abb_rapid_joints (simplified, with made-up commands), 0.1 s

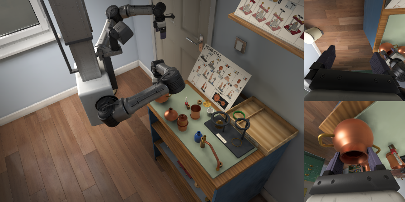R joints 111 6 -112 107 -70 81 13, 395 13 969, -6 -26 -97, 98 -19 -1, 64. L joints 133 49 -116 91 117 -98 38, 516 326 1190, 0 0 -100, 0 -100 0, 94. Torso joints 278. Base. Camera 78 -1116 2115, 15 67 -73, 95 -30 -8
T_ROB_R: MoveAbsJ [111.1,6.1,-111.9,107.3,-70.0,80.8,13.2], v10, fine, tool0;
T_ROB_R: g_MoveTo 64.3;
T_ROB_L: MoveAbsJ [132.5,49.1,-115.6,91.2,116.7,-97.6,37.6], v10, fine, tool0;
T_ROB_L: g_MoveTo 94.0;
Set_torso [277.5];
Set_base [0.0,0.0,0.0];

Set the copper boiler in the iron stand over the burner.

T_ROB_R: MoveAbsJ [114.3,9.8,-109.5,107.6,-67.8,84.5,8.1], v300, fine, tool0;
T_ROB_R: g_MoveTo 54.4;
T_ROB_L: MoveAbsJ [132.5,49.1,-115.6,91.2,116.7,-97.6,37.7], v10, fine, tool0;
Set_base [0.0,-0.2,0.0];
